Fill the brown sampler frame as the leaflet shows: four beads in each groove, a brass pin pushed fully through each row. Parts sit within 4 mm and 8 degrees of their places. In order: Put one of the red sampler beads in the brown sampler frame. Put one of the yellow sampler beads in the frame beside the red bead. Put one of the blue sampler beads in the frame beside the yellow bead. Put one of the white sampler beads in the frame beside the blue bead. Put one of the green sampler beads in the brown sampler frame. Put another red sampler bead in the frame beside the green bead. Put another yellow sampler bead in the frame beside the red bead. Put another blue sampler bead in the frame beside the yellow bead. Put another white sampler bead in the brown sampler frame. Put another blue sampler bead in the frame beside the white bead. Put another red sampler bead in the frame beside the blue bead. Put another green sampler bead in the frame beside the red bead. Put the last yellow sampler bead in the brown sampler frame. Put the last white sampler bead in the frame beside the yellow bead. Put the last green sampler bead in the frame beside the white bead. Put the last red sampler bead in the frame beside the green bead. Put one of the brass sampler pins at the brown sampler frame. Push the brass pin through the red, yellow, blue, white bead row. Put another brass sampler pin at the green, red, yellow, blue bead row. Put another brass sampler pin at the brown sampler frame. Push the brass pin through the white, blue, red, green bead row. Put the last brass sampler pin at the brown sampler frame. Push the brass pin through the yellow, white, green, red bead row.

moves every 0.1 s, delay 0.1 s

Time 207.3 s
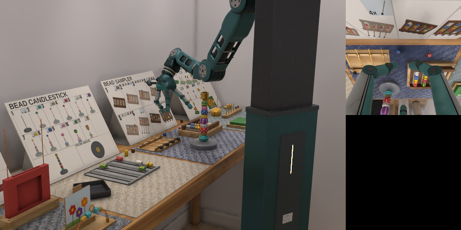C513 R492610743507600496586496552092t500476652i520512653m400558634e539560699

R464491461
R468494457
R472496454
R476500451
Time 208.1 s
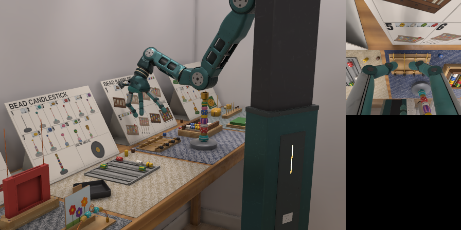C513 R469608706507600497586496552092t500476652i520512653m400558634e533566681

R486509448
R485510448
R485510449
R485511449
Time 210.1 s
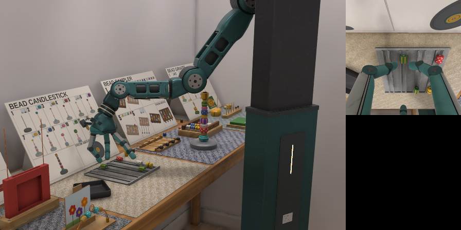C513 R444629626506600496586496552092t500476652i520512653m400558634e520562649

R499500501
hold
R500500500
R500501500
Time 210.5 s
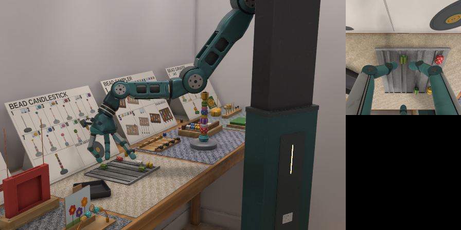C513 R444629626506600496586497552092t500476652i520512653m400558634e520562649

R500506500
R500511501
R500512501500499500500
R500511501
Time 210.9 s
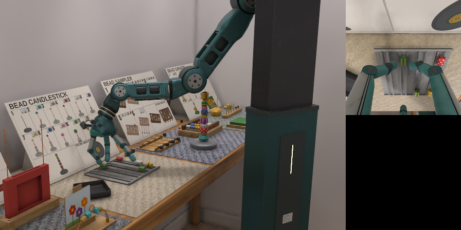C513 R444632626506600496586496551092t500476652i520512653m400558634e520562649

R500508501500499500500
R500505500
hold
hold
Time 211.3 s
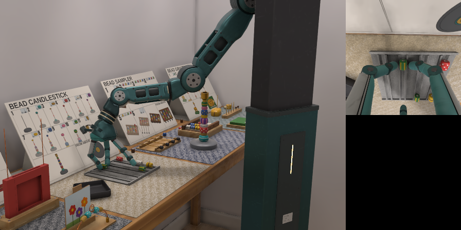C513 R444636626506600497585496553092t500476652i520512653m400558634e518561649

hold
Rt500505501i497498501
hold
Rt500505500
Ri495497499
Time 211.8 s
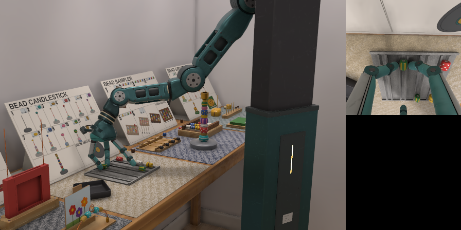C513 R444636626506600497585496553088t500479653i518511654m400558634e519561649

Ri496498499
Ri496498499
Rt500502499i495497498
Rt500503499i494496497
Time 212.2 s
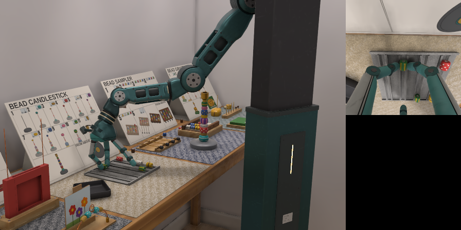C513 R444636626506600497585496553085t500481653i516509653m400558634e519561649

Rt500504499i493496497
Rt500504498
R500500500t500505498
hold
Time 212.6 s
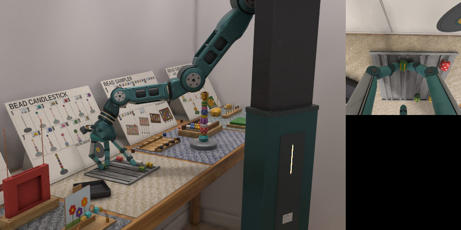C513 R444636627506600497585496553084t500482653i515509653m400558634e519561649

R500498500
R500489500
R500478502
R503470510
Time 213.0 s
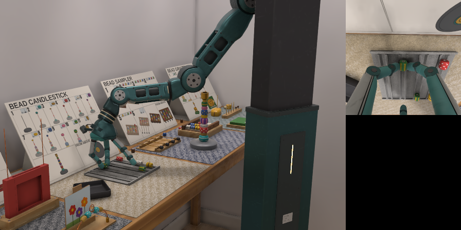C513 R444634626506600497585496553084t500482652i515509653m400558634e519561649

R507468520
R510474535
R513482546
R514487550
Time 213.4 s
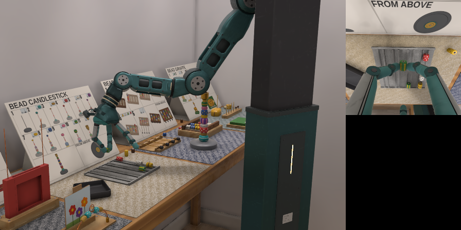C513 R447620638506600497585497553083t500482652i515508653m400558634e526566655

R514488551
R515488551
R515488551
R515488551
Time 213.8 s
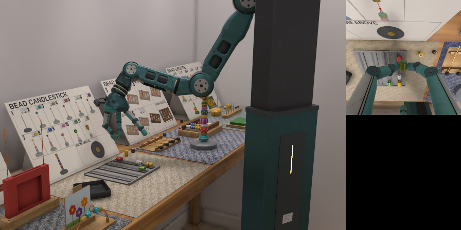C513 R454615660506600496585497553083t500482652i515508653m400558634e531568663

R515489551
R515490551
R515491551
R515491551500501499500
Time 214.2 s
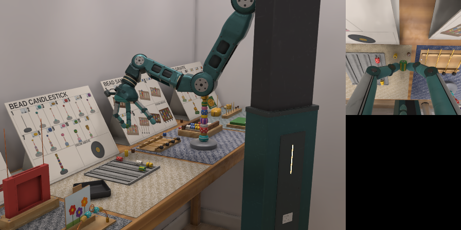C513 R460610679506600496585497553083t500482652i515508653m400558634e532568669

R515491551
R516493551
R516495552
R516496552
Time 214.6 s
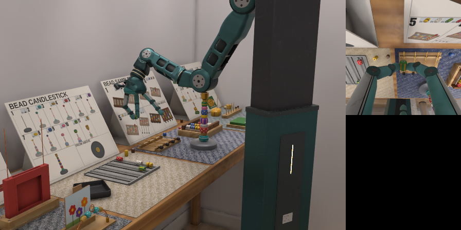C513 R468607704506600496585497552083t500482652i515508653m400558634e532565682

R518497550
R522500549
R525502547
R530506544
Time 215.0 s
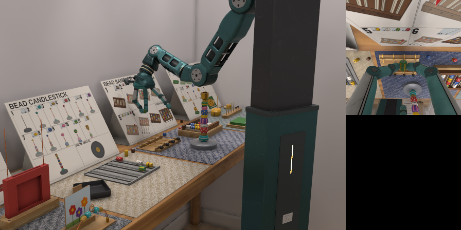C513 R475606723506600496585497552083t500482652i515508653m400558634e533562690

R534509540
R537511536
R540513533
R542514530
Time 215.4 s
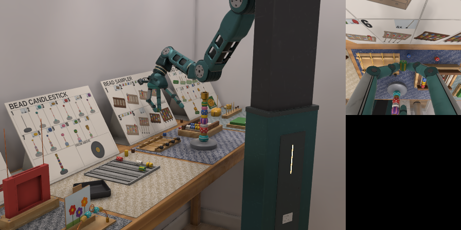C513 R490609741506600496585497552083t500482652i515508653m400558634e539560699

R544514528
R545514526
R546514525
R547514523
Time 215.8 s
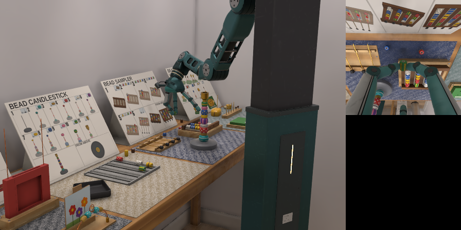C513 R509616753506600496585497552083t500482652i515508653m400558634e547559705

R546514521
R539512517
R530510514
R518507509
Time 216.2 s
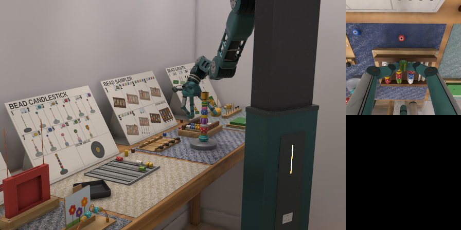C513 R530622763506600496585497552083t500482652i515508653m400558634e556557711

R509504504
R503502501
hold
hold
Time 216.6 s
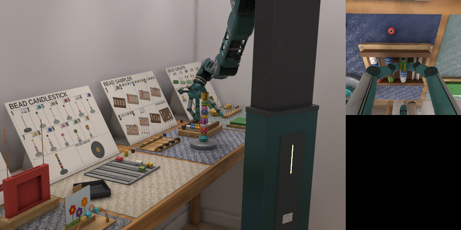C513 R534624765506600496585497552083t500482652i515508653m400558634e557556712

hold
hold
R500505501
R499509501
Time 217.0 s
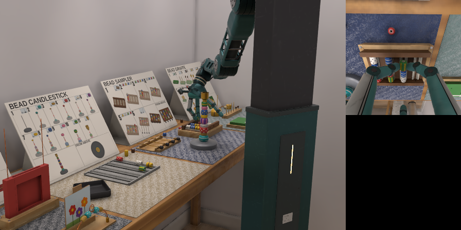C513 R533624765506600496585497552083t500482652i515508653m400558634e557556712

R499510500500501500500
R500509500501501500500
R500507500
R500505500
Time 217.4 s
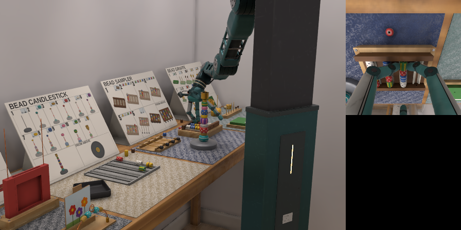C513 R533628765506600497586496551083t500482652i515508653m400558634e557556713

R500502500
hold
hold
Rt500496499i503502500
hold
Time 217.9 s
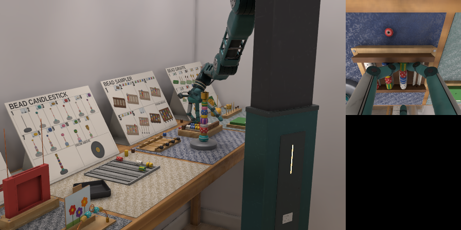C513 R533629765506600497586496551084t500482652i515509653m400558634e557555713

hold
Rt500495500i503502500
Rt500497501i503502500
hold
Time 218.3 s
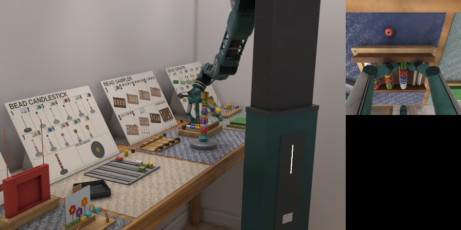C513 R533629765506600497586496551089t500478651i518510653m400558634e557555713

Rt500500501
Rt500501500i501501499
Ri502501499
hold
Ri501500500
Ri500500501
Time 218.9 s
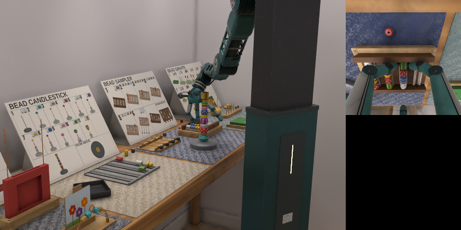C513 R533629765506600497586496551092t500476652i520512652m400558634e557555713

R500499500i499499501
R500489500i498499501
R497479499i499500500
R485476493
R471477486i501501500
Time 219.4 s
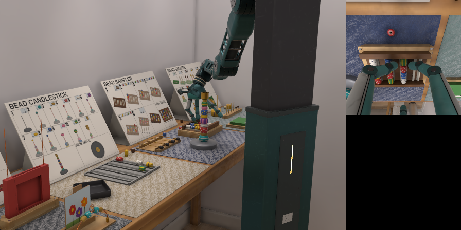C513 R532623765506600497586496551091t500476652i519511653m400558634e557557712

R459480481
R454482479
R452483476
R452484475
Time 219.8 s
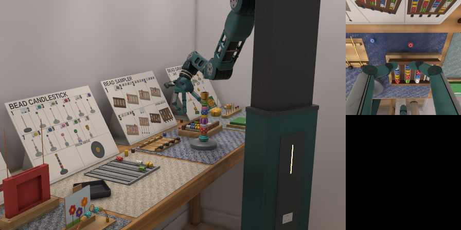C513 R512614755507600497586496551092t500476652i520512653m400558634e548560705

R454485474
R456486472
R456486469
R457488466
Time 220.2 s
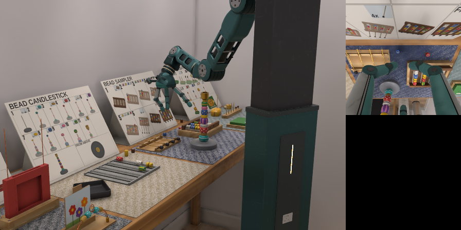C513 R494608745507600497586496551092t500476652i520512653m400558634e541560701

R460489463
R465491459
R470495455
R476498451
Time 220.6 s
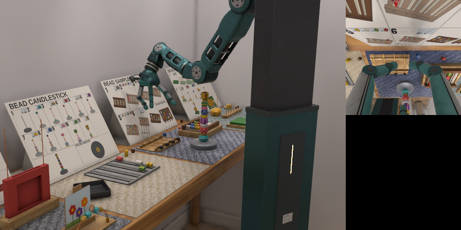C513 R478604728507600497586496551092t500476652i520512653m400558634e534561694

R485502448
R494505447
R501508446
R504509446499500501500
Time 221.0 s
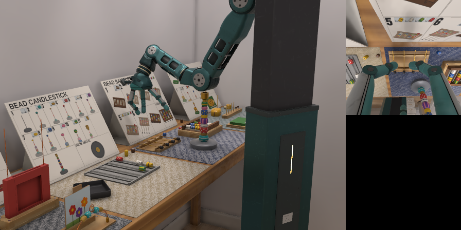C513 R472605705507600497586496551092t500476652i520512653m400558634e534566682

R507511446
R508512447
R509514447
R510514448
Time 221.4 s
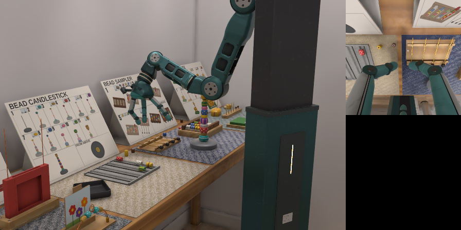C513 R475610682506600497586496551092t500476652i520512653m400558634e542572669

R510514447
R510514448
R510515448
R510516448
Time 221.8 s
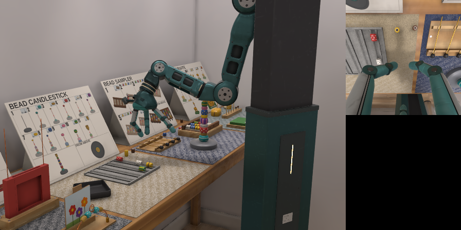C513 R479616659506600497586496551092t500476652i520512653m400558634e552575660

R510517448
R510517451
R508519461
R505519473
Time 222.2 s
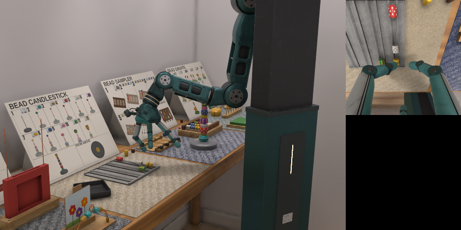C513 R483624637506600497586496551092t500476652i520512653m400558634e558576656

R503516487
R501510496
R500505500
hold
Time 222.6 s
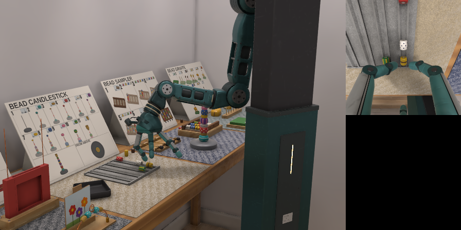C513 R484630632506600497586496551092t500476652i520512653m400558634e560577655

hold
hold
hold
R501505500
R501510500
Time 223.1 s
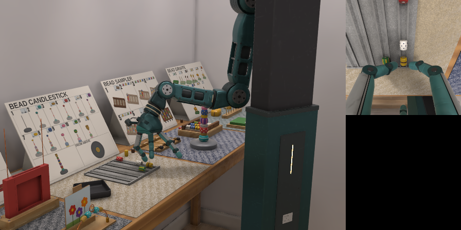C513 R484630632506600497586497551092t500476652i520512653m400558634e560577655

R501511500500499500500
R501510500
R500508500
R500505500500499500500
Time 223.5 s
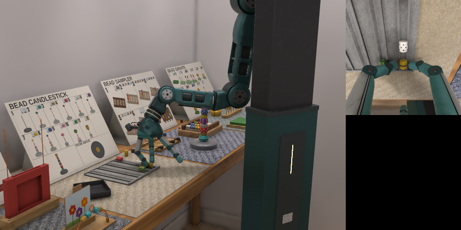C513 R484635632506600497585496552092t500476652i520512653m400558634e560577656

hold
R500501500
hold
hold
Rt500505501i497498501
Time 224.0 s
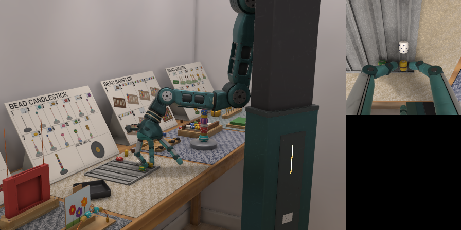C513 R484636632506600497585496553092t500476652i520512653m400558634e560577656

hold
Rt500505500i496498500
Ri495497499
hold
